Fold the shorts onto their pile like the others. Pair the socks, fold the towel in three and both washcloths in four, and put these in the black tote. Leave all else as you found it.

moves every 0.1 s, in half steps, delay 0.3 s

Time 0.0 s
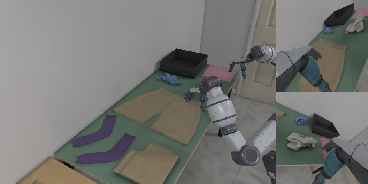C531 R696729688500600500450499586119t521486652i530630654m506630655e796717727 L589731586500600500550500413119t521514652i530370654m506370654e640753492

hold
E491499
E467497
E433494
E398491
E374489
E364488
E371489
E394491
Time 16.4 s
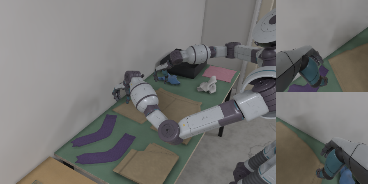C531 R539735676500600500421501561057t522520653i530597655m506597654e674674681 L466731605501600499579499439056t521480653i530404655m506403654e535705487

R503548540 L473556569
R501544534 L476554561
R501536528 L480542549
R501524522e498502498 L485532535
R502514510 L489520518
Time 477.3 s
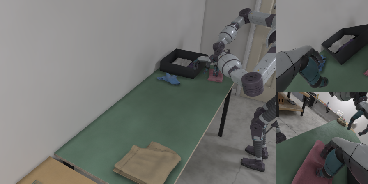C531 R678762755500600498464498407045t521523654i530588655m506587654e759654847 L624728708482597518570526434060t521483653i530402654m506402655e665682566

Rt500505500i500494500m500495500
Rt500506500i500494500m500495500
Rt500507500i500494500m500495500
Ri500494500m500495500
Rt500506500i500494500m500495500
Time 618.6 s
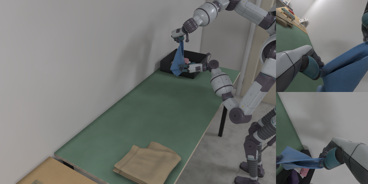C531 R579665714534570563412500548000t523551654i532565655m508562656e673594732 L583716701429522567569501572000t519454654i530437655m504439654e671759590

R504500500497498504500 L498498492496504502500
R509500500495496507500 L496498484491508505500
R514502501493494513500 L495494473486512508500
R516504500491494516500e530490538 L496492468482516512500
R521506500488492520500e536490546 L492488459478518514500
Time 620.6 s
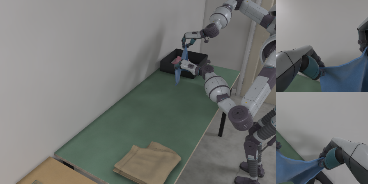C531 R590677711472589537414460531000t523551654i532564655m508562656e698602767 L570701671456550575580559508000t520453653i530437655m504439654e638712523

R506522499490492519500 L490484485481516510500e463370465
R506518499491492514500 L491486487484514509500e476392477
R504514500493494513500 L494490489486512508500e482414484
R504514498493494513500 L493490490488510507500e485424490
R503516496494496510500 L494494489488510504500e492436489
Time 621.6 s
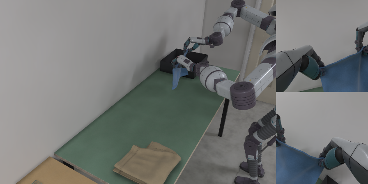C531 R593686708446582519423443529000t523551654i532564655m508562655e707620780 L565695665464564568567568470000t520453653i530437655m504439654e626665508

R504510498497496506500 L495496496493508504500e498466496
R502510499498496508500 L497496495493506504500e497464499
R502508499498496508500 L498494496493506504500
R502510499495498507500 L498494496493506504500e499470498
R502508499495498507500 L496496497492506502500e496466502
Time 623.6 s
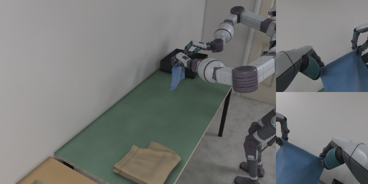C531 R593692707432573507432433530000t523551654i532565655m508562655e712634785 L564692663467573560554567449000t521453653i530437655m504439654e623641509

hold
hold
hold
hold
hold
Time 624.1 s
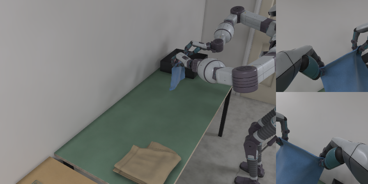C531 R593692707432573507432433530000t523551654i532565655m508562655e712635785 L564692663467573560554567449000t521453653i530437655m504439654e623641509

hold
hold
hold
hold
hold
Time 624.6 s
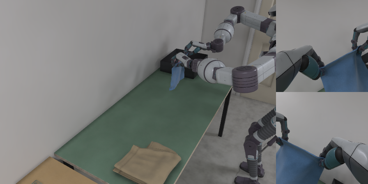C531 R593692707432573507432433530000t523551654i532565655m508562655e712635785 L564692663467573560554567449000t521453653i530437655m504439653e623641509

hold
hold
hold
hold
hold
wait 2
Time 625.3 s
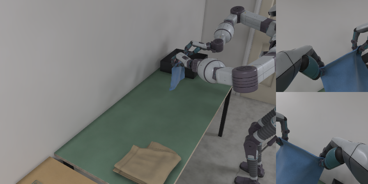C531 R593692707432573507432433530000t523551654i532565655m508562655e712635785 L564692663467573560554567449000t521453653i530437655m504439653e623641509

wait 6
R507502496 L508502493
R518506490e503502501 L517506489
R529512482e500506500 L528512480
R537516476e497510499 L537514476
R541526471e496522502 L543526470
R543526470e492522498 L543528470
R544532472e492524498 L543532470
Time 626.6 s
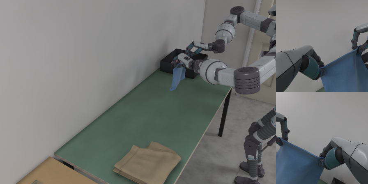C531 R597693704432573507432433530000t523551654i532565655m508562655e712635785 L568693660467573560554567449000t521453653i530437655m504439653e625642507

R542536473e491528496 L542536473
R540538474e491532496 L544538472
R540544474e487536493 L542544473
R533548477e488540495 L533548477
R517544486e491534496 L517546486
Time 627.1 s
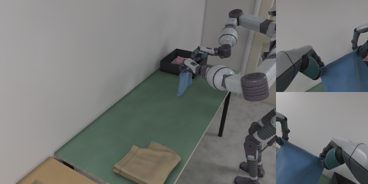C531 R608700697432573507432433530000t523551654i532565655m508562655e710641784 L578700653466572560554567449000t521453653i530437655m504439653e633647500

R491542505e496526497 L491542505e481504515
R468542522e500516500 L468540520e461500533
R455534534e504508503 L452536533
R449524537e504502503 L447526536
R449514537e505498504 L449514532
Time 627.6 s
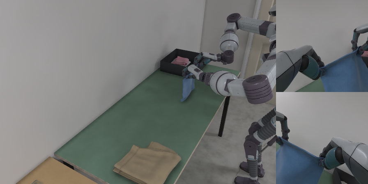C531 R612711694432573507432433530000t523551654i532565655m508562655e707649783 L583711650466572560554567449000t521453653i530437655m504439653e635649498

R451508536e504496503 L451510531
R451504536e500494500 L451508531
R449504537e500494500 L447506533
R448506537e500496500 L447508533
R447506537e496498497 L449508532
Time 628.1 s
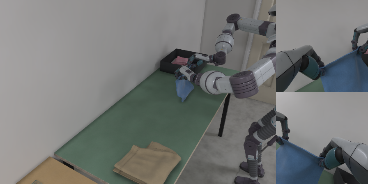C531 R599716702432573507431433530000t523551654i532565655m508562656e707650783 L570716659467573560554567449000t521453653i530437655m504439653e623648509

R453504535e497498499 L454508529
R459504529e497500499 L460506526
R468500524e496498497 L466502521
R476500520e499500498 L475500513
R488500511 L488500507
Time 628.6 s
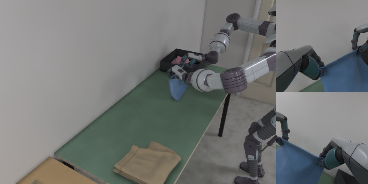C531 R587718711432573507431434530000t523551654i532565655m508562656e706649782 L558719667467573560554567449000t521453653i530437655m504439653e615648519

hold
hold
hold
hold
E500503
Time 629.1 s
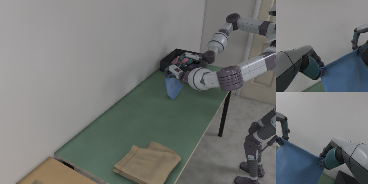C531 R582719713432573507431433530000t523551654i532565655m508562656e706649782 L553719670467573560554567449000t521453653i530437655m504439653e611648524

E500518
E500538
E500551
E500545
hold
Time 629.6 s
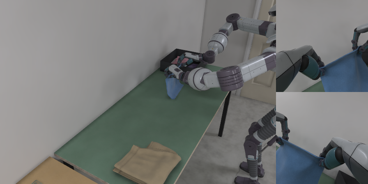C531 R582719713432573507432433530000t523551654i532565655m508562656e706649782 L553719670467572560554567449000t521453653i530437655m504439653e611648524

hold
hold
hold
hold
hold
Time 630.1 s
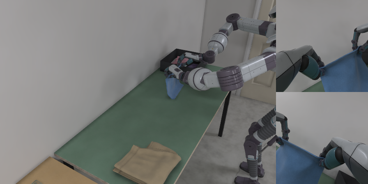C531 R583719713432573507432433530000t523551654i532565655m508562656e706649782 L553719670467572560554567449000t521453653i530437655m504439653e611648524

R496504505500498500500 L497506499
R489510508 L492514502500498500500
R482520512500496500500e497510499 L487522505500496500500
R475526516e496512497 L481528508500494500500
R472532520499494503500e496516497 L478534510497494499500
R468532522499494503500 L476536511500494500500
R468538522500494500500 L477542512500494500500
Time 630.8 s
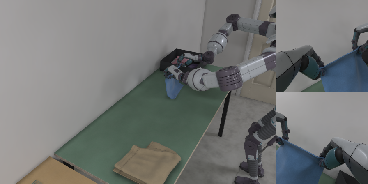C531 R581721714432573506431433529000t523551654i532565655m508562656e705651782 L552721670466572560554567450000t521453653i530437655m504439653e610649525

R467534523500494500500 L474540512500494500500
R465532523500492500500e494518494 L474536512498494501500
R467536523e492518493 L476540511498492501500
R468538522500494500500e491522491 L480542509
R473544517498494501500e493530492 L485546506500494500500
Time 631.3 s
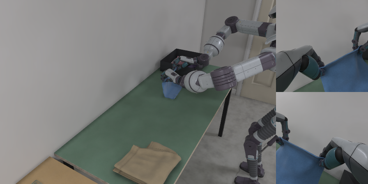C531 R573730718432573503430433525000t523551654i532565655m508562656e704656780 L546730673463573558557567453000t521453653i530437655m504439654e606652533

R481540515499494503500e496530493 L490540503500494500500
R491540509 L499538498
R509534500500498500500 L513530491
R523522492 L526522486
R531512490e513508507 L532512483e507500487
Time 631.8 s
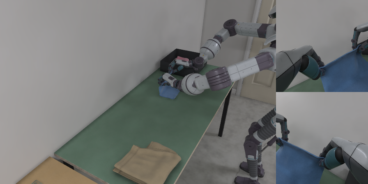C531 R565740722431573499429433522000t523551654i532565655m508562656e701662778 L542741676461573556560567455000t521453653i530437655m504439654e602657540

R529506491e513502507 L528504485e505496488
R518502495 L517502489
hold
hold
hold
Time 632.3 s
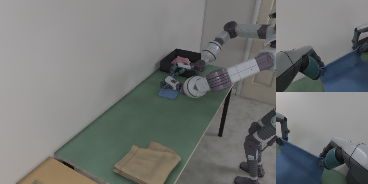C531 R570745720431573499429433521000t523551654i532565655m508562656e703666778 L547745673460573556560567456000t521453653i530437655m504439654e603659539

hold
R517504493 L517504489
R531510486 L531512481
R541518483e513512507 L540520476
R537518485e512510505 L540520476
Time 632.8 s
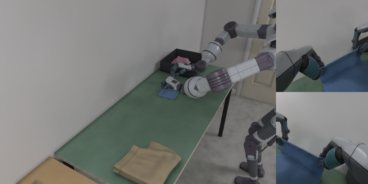C531 R571746720432573498429433521000t523551654i532565655m508562656e703666779 L548746673460573556560567456000t521453653i530437655m504439654e603659539

R534524486500498500500e512512505 L536524478500498500500
R532526487e514518504 L534526479
R530530488500498500500e513520502 L533532482500498500500
R527530490500498500500e512520501 L531530481500498500500
R517520493 L520520487
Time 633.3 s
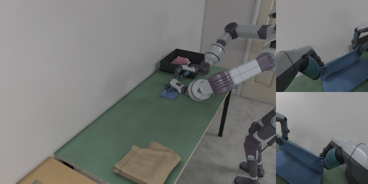C531 R579749715431573498429433521000t523551654i532565655m508562656e706669780 L556749669460573556560567456000t521453653i530437655m504439654e605661535

R509510500
hold
hold
R499500503
hold
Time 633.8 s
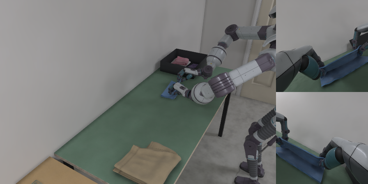C531 R585755713431573497428433520000t523551654i532565655m508562656e708673780 L562755666459573555561567457000t521453653i530437655m504439654e606664534

R500506504 L500508496
R501516506 L501520493
R501518506 L501522493
R499510507
hold
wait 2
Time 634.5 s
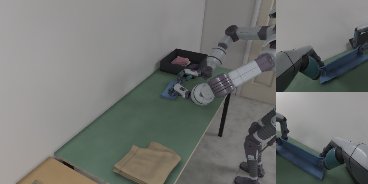C531 R585758713432573497428433520000t523551654i532565655m508562656e708675779 L562758665459573555561567457000t521453653i530437655m504439654e606665535

Rt503537483i497477489m499487493 Lt505465484i498525488m503510495
R500498504t501522490i497489494m498497495 Lt503479491i499512494m502501498
Rt499497497i498511500m498512498 Lt501501498i500492499m500486500
Rt499482500i500519501m498516500 Lt500514500i499483500m501478501
Rt499479500i500517500m499517500 Lt501518501i499483499m501479501
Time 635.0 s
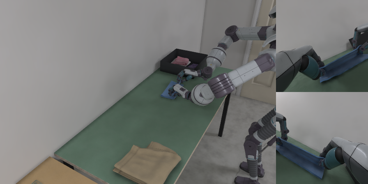C531 R584758713432573497428433520000t523551654i531565655m509562656e708675779 L562758665459573555561567457000t521453653i531437655m504439654e606665535

Rt499481501i500511499m499514501 Lt500517502i500484500m501488501
Rt500493500i500503499m500507500 L500498500t500506501i500493500m501497500
Rt500499500i500499500 Li500498500
Rt500502500 Lt500498500i500502500m500501500
Ri500499500m500499500
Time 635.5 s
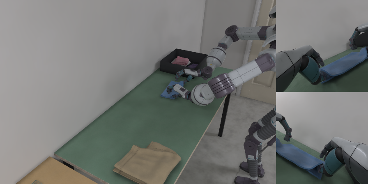C531 R585758714431573497428433520032t521531653i530584655m506583654e709675779 L562758665459573555561567457032t521468653i530416654m506416654e606665535

Li500501500
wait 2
R512500498e502494504 L510500493
R523500497 L518500483
R531498495 L524500478
R531498495 L523498479
R529496495 L521496480e508492482
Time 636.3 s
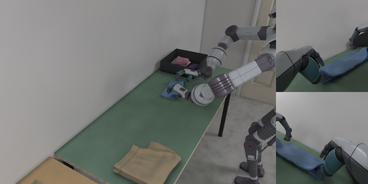C531 R585758714432573497428433520030t521533653i530583655m506583655e709674780 L562758664459573555561567457030t521467654i530417655m506417654e606665534

R528496496e515494510 L520496478e508490482
R528492496e514490509 L518492479
R527490499e515490510 L518490479
R518494499e511496508 L513494486
L506500494
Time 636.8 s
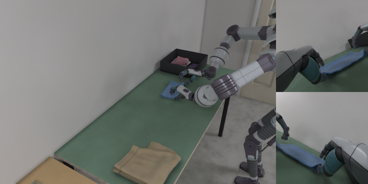C531 R593757712432573497428433520030t521533653i530583655m506583655e713674782 L568758659459573555561567457030t521467654i530417655m506417654e609664529

hold
hold
hold
hold
R503492496504494498500t500498500i500502500m500502500 L503496494t500501500i500499500m500499500
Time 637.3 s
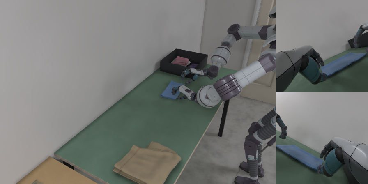C531 R596755712431573497428433520030t521533653i530583655m506583655e715673784 L570756656459573555561567457030t521467654i530417655m506417654e611663526

R504484495504488495500t500495500i500505500m500506500 L506492485t500505500i500495500m500495500e515502478
R506474494507482492500t500491500i500509500m500509500 L507484476e527502462
R505468493509478488500t500489500i500511500m500511500 L509482466
R501464488511474487500t500489500i500511500m500511500e510442515 L509476461
R496466488512470484500t500490500i500510500m500510500e513450516 L508476457
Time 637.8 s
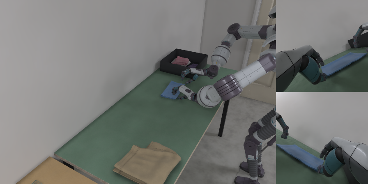C531 R597754712433574496427434516034t521531653i530585655m506585655e715671784 L571755655459573555561567457032t521468654i530416655m506415654e612663525

R489470488511468483500i500506500 L506476456
R483472489511468483500 L503478455
R475474486512468484500 L499476455
R468478483512468484500 L498478454
R462478480511470483500 L496478454
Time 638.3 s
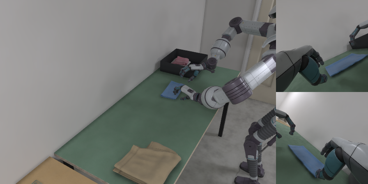C531 R597747709443582489419442492064t521516653i530600655m506601655e717657788 L573750645459573555561567457040t521472654i530412655m506412654e620660513

R458478482511470483500e443430465 L496478454
R457482480512470484500e443438462 L495480453
R457486480512468484500 L493480454
R459492479512468484500 L493480454
R460494481512470484500 L490478453
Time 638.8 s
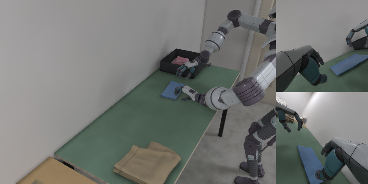C531 R590742705458590485418456464066t521515653i530601655m506601655e707641783 L572744634459573555561567457040t521472654i530412655m506412654e630655503

R462498480514470483500 L492480452
R464504479514470483500 L490480453
R464510476512470484500e446510454 L490480453
R464514479512470484500e448522455 L490482453
R464518479512470484500 L490482453
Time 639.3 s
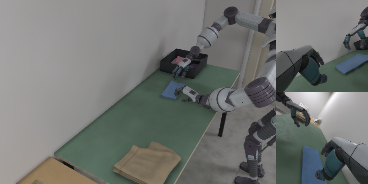C531 R581741700474596486426472439066t521515653i530601655m506601655e693633773 L571739622459573555561567457040t521472654i530412655m506412654e640651494

R464520479512470484500 L490482453
R467524477512472484500 L490484456
R469522480511474487500 L491486462e534496479
R476520486509480491500 L493490470
R484516491508486493500 L495490478
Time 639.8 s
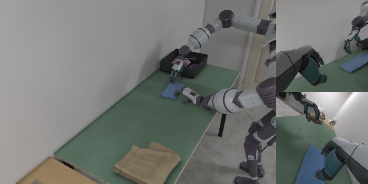C531 R572745695491599492443488419066t521515653i530601655m506601655e680638760 L568734610459573555561567456040t521472654i530412655m506412654e650648487

R491506496 L499494489
R498502496502498499500
hold
hold
hold
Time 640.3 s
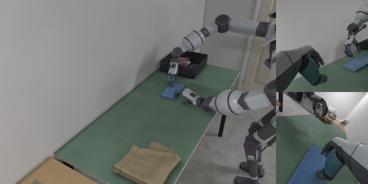C531 R567749692499600499456498410066t521515653i530601655m506601655e670643749 L567732603459573555561567457040t521472654i530412655m506412654e657647484

R503520501
R506540499e502536504
R511552499e504552507
R509546500500498500500e506544506
R505528502
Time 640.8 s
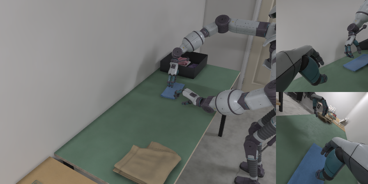C531 R568751692499600499456498410066t521515653i530601655m506601655e670644749 L567732603459573555561567457040t521472654i530412655m506412654e657647484

hold
hold
hold
hold
R498506501
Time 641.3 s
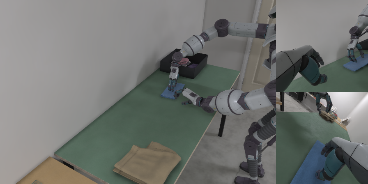C531 R569759691499600499457498410066t521515653i530601655m506601655e671652750 L567732603459573555561567457040t521472654i530412655m506412654e657647484

R498512501
hold
hold
hold
hold
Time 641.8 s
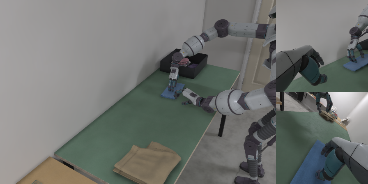C531 R569761691499600499457498410066t521515653i530601655m506601655e671653749 L567732603459573555561567457040t521472654i530412655m506412654e657647484

hold
R500504500
R500506500
hold
hold
hold
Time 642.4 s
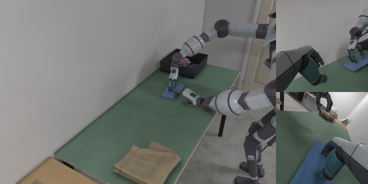C531 R569761691499600499457498410066t521515653i530601655m506601655e671653749 L567732603459573555561567457040t521472654i530412655m506412654e657647484

R502504499
R500506500
R500506500
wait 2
R500504500t501500500
R500506500
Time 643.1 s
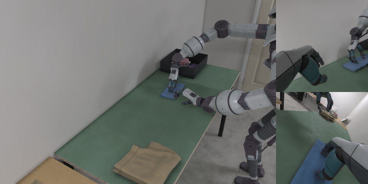C531 R569762691499600499457498410066t521515653i530601655m506601655e671654749 L567732603459573555561567457040t521472654i530412655m506412654e657647484

R500506500
hold
hold
R500504500
hold
R500506500
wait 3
Rt500504500i500497500m500496500
Rt500505500i500495500m500495500
hold
Rt500505500i500495500m500495500
Ri500495500m500495500
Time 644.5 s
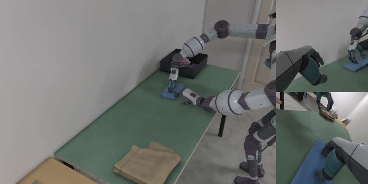C531 R569763691499600499457498410066t521515653i530601655m506601654e671655749 L567732603459573555561567457040t521472654i530412655m506412654e657647484

Rt500504500i500495500m500495500
Rt501504500i500495500m500495500
Rt501505500i500494500m500495500
Ri500494500m500495500
Rt500505500i500494500m500495500
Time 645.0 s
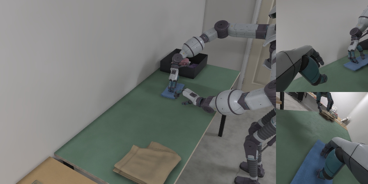C531 R569762691499600499457498410055t521519653i530594655m506594654e671655749 L567732603459573555561567457040t521472654i530412655m506412654e657647484

Rt500505500i500494500m500495500
Rt500505500i500494500m500495500
Rt500505500i500494500m500495500
Rt500506500i500493500m500495500
Rt500506500i500493500m500495500
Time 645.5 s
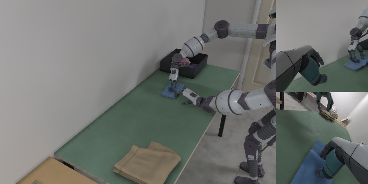C531 R569762691499600499457498410044t521522653i530586655m506587654e671655749 L567732603459573555561567457040t521472654i530412655m506412654e657647484

Rt500506500i500493500m500495500
Rt501506500i500493499m500495500
Rt501507500i500492499m500495500
Rt501507499i500493499m500495500
Rt500507500i500494500m500495500
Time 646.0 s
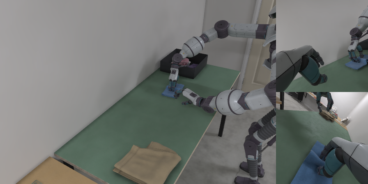C531 R569762691499600499457498410031t521528654i530578655m506579654e671655749 L567732603459573555561567457040t521472654i530412655m506412654e657647484

Rt500507500i500495500m500495500
Rt500506500i500494500m500495500
Rt500508499i500493499m500495500
Rt500504499i500492499m500495500
Rm500494499
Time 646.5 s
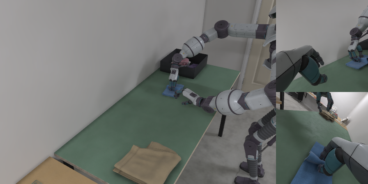C531 R569762691499600499457498410016t521535654i530570655m506572655e671655749 L567732603459573555561567457040t521472654i530412655m506412654e657647484

Ri500497499m500494499
Ri500499499m500494499
R501506502m500494499
Rt501512498i500493498m500498499
Rt503526493i499485494m500494496
